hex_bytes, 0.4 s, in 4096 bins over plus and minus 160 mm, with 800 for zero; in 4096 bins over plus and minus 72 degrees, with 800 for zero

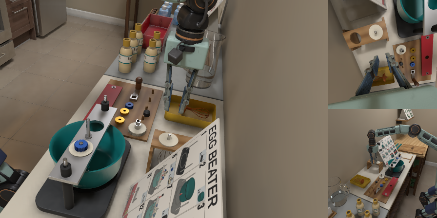R 93 404 580, 1 100 -2, -99 1 14, 26. Base. Camera 1380, 9 59 80, 99 -15 0

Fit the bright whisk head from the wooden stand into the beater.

ADA7E972488497E4D0CEF800800800
